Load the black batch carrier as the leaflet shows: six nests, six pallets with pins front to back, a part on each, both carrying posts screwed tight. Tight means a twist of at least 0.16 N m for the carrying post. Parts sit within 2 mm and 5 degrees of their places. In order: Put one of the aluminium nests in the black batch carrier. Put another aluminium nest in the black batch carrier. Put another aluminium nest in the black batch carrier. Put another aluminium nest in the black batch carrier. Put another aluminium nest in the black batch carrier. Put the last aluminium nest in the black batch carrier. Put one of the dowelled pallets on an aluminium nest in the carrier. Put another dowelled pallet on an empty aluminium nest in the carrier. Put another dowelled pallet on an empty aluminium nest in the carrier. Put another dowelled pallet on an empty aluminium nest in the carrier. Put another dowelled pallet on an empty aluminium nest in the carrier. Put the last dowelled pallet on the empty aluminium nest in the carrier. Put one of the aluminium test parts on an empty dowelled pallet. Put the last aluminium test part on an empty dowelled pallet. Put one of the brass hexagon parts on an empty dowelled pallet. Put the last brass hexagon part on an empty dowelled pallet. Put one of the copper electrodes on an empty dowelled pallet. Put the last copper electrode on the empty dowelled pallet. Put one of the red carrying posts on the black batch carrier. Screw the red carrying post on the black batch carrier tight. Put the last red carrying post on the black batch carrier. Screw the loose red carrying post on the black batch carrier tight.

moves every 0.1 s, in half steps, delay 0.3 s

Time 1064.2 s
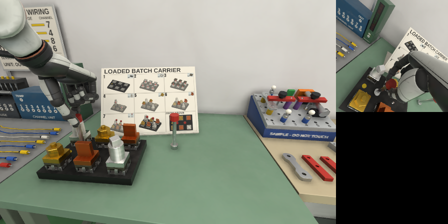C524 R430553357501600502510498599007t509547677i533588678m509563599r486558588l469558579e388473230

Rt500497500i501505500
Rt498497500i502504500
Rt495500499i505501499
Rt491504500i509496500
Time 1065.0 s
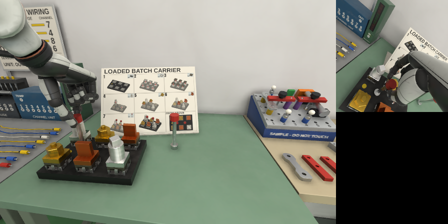C524 R429553357501600502510498599013t509544676i534593677m509563599r486558588l469558579e388473230

Rt508509499i495491498
Rt509506500i496494499
hold
Ri497496499
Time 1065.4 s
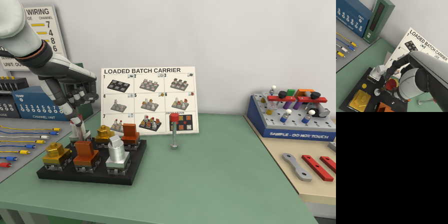C524 R429553357501600502510498599000t501552676i541584677m509563599r486558588l469558579e388473230

hold
Rt508506499i497496498
Ri497496498
hold
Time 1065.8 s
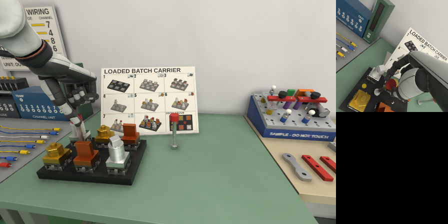C524 R430553357501600502510498599000t503551677i539583678m509563599r486558588l469558579e388473230

Rt508507499
Ri497495499
Rt506508499i498494498
Rt503504499i500498499
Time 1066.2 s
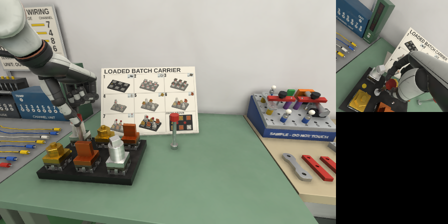C524 R430553357501600502510498599002t504550676i537585677m509563599r486558588l469558579e388473230

Rt499499500i503503500
Rt498498500i503504500
Rt502496500i499506500
Rt509493500i492507500
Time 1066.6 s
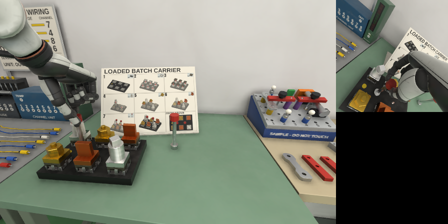C524 R429553357501600502510498599003t504550676i537585677m509563599r486558588l469558579e388473230

Rt515493500i486507500
Rt515495500i486505500
R500500500t499501500i501499500m500500501
Rt503497501i497499501m499499505r500500503l500498503
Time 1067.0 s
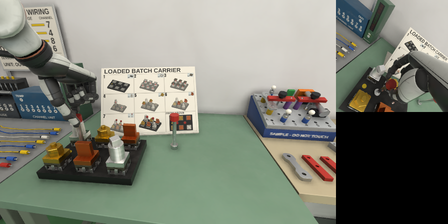C524 R429553357501600502510498599011t506546676i536592677m509563599r486558588l469558579e388473230

Rt503497500i496498500m499499506r499500503l501498504
Rt506504500i493504500r500499505l501498505
R503498499t503507500i498498500m500500502
R503496502t501505500i499496500r500499502
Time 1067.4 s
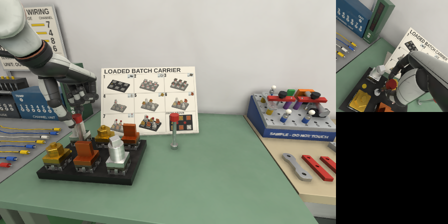C524 R429553357501600502510498599016t515542677i528595678m509563601r486558589l469558580e388473230

R503496502t501500500i500496500
Rt500500499i500495500
Ri500495500
Ri500499500
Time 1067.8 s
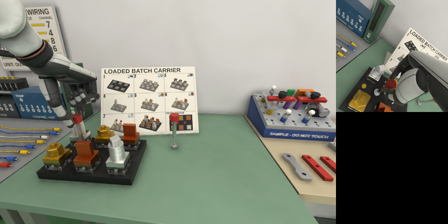C524 R430553357501600502510498599014t521543677i522594678m509562605r486557594l470556585e388473230

Rt500512497i501491497m500500498r500500499l500500498
Rt502523494i503481494m500499495r500500496l500500496
Rt503531490i504473490l501500496
Rm500500495r500500496l501501496
Rm500500495r500500496l501501496
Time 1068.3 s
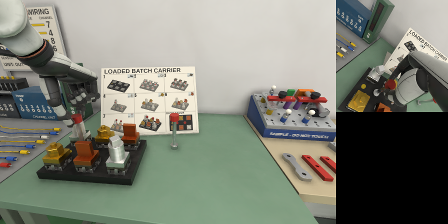C524 R430553357501600502510498599013t522542677i522591678m509562605r486557593l470556585e388473230

Rr500500496
Rm500500496r500501496l500501497
Rm500500496r500501496l500501497
R502498501500514500500
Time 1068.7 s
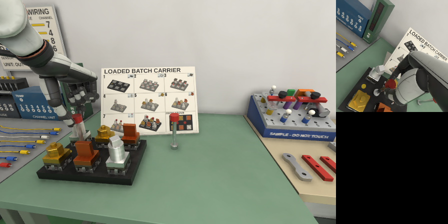C524 R430553357501600502510498599011t522544676i522590678m509562598r486557587l470557578e388473230

R502496501500528500500m500500496r499501496l500501497
R502496501501534498500
R502496501501536498500m500501497r499502498l500501498
R502496501501536498500
